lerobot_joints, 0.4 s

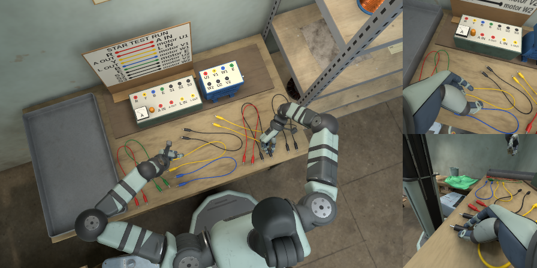R joints 84 35 33 69 24 -69 -114, 339 -249 831, -71 2 -71, 3 100 0, 3, tips 14 27 106, 13 49 107, 5 37 62, -8 34 55. L joints 120 55 52 128 47 4 40, 425 150 1012, -7 -76 -65, -57 -51 65, 17, tips 12 -19 105, 13 -60 105, 6 -37 63, -9 -34 56. Torso joints 814. Base. Camera 180 129 2268, 23 -7 -97, -32 -95 0
{"right_j1.pos": 84.2, "right_j2.pos": 35.2, "right_j3.pos": 33.1, "right_j4.pos": 68.8, "right_j5.pos": 24.1, "right_j6.pos": -69.2, "right_j7.pos": -113.9, "right_grip.pos": 4, "right_thumb_x.pos": 14.1, "right_thumb_y.pos": 27.3, "right_thumb_z.pos": 105.9, "right_index_x.pos": 13.2, "right_index_y.pos": 49.2, "right_index_z.pos": 106.7, "right_middle_x.pos": 5.3, "right_middle_y.pos": 36.5, "right_middle_z.pos": 62.2, "right_ring_x.pos": -8.4, "right_ring_y.pos": 33.8, "right_ring_z.pos": 55.4, "left_j1.pos": 120.4, "left_j2.pos": 55.0, "left_j3.pos": 51.6, "left_j4.pos": 128.1, "left_j5.pos": 47.0, "left_j6.pos": 4.2, "left_j7.pos": 40.2, "left_grip.pos": 21, "left_thumb_x.pos": 12.3, "left_thumb_y.pos": -18.6, "left_thumb_z.pos": 104.6, "left_index_x.pos": 12.6, "left_index_y.pos": -60.1, "left_index_z.pos": 105.2, "left_middle_x.pos": 5.5, "left_middle_y.pos": -36.6, "left_middle_z.pos": 62.5, "left_ring_x.pos": -8.7, "left_ring_y.pos": -33.8, "left_ring_z.pos": 55.7, "t1.pos": 813.6, "forward.pos": 0.0, "left.pos": 0.0, "turn_left.pos": 0.0}

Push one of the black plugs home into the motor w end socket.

{"right_j1.pos": 84.0, "right_j2.pos": 35.2, "right_j3.pos": 33.0, "right_j4.pos": 68.7, "right_j5.pos": 24.0, "right_j6.pos": -69.0, "right_j7.pos": -114.0, "right_grip.pos": 0, "right_thumb_x.pos": 15.5, "right_thumb_y.pos": 51.8, "right_thumb_z.pos": 96.3, "right_index_x.pos": 17.7, "right_index_y.pos": 26.0, "right_index_z.pos": 95.9, "right_middle_x.pos": 5.3, "right_middle_y.pos": 36.6, "right_middle_z.pos": 58.4, "right_ring_x.pos": -8.3, "right_ring_y.pos": 33.8, "right_ring_z.pos": 52.1, "left_j1.pos": 120.4, "left_j2.pos": 55.0, "left_j3.pos": 51.6, "left_j4.pos": 128.1, "left_j5.pos": 47.0, "left_j6.pos": 4.1, "left_j7.pos": 40.2, "left_grip.pos": 21, "left_thumb_x.pos": 12.1, "left_thumb_y.pos": -18.8, "left_thumb_z.pos": 104.9, "left_index_x.pos": 12.9, "left_index_y.pos": -60.7, "left_index_z.pos": 104.9, "left_middle_x.pos": 5.5, "left_middle_y.pos": -37.2, "left_middle_z.pos": 62.7, "left_ring_x.pos": -8.8, "left_ring_y.pos": -33.8, "left_ring_z.pos": 55.4, "t1.pos": 813.3, "forward.pos": -0.1, "left.pos": -0.2, "turn_left.pos": 0.0}
